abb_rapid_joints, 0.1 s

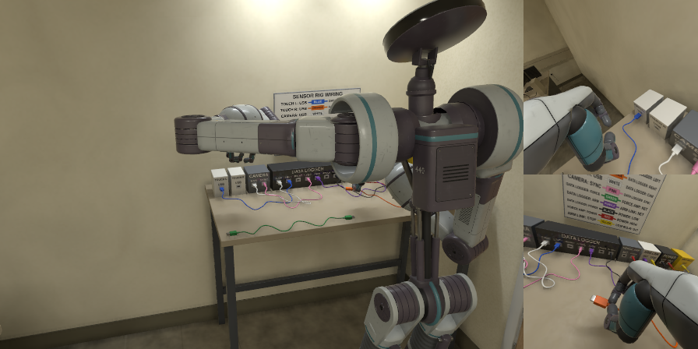R joints 20 12 -20 125 -1 -94 49, 585 -93 92, 9 25 -96, 93 -35 0, 0, tips 24 46 133, 28 66 136, 9 55 79. L joints 94 58 -93 106 47 -93 128, 721 380 219, 25 -7 -97, -29 -96 0, 4, tips 24 -40 133, 26 -76 135, 9 -54 92. Torso joints 556. Base. Camera -957 671 817, 91 -21 -36, -23 -97 -2
T_ROB_R: MoveAbsJ [19.6,12.0,-19.7,125.1,-0.5,-93.6,48.7], vmax, fine, tool0;
T_ROB_R: g_MoveTo 0.0;
T_ROB_R: Set_thumb [24.1,46.2,133.1];
T_ROB_R: Set_index [27.7,65.6,135.6];
T_ROB_R: Set_middle [8.9,55.2,79.5];
T_ROB_L: MoveAbsJ [94.3,57.9,-92.7,106.4,46.7,-93.4,128.3], vmax, fine, tool0;
T_ROB_L: g_MoveTo 4.3;
T_ROB_L: Set_thumb [23.9,-40.3,133.1];
T_ROB_L: Set_index [26.5,-75.8,135.2];
T_ROB_L: Set_middle [8.8,-54.3,92.4];
Set_torso [555.6];
Set_base [0.0,0.0,0.0];

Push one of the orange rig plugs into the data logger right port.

T_ROB_R: MoveAbsJ [25.0,11.6,-26.3,120.7,-7.3,-97.5,60.7], vmax, fine, tool0;
T_ROB_R: Set_thumb [25.2,52.3,129.8];
T_ROB_R: Set_index [28.9,59.6,131.8];
T_ROB_R: Set_middle [8.9,55.2,79.4];
T_ROB_L: MoveAbsJ [94.4,57.9,-92.7,106.5,46.6,-93.5,128.3], vmax, fine, tool0;
T_ROB_L: g_MoveTo 4.4;
T_ROB_L: Set_thumb [24.0,-40.9,133.3];
T_ROB_L: Set_index [26.4,-75.6,135.1];
T_ROB_L: Set_middle [8.8,-54.5,92.4];
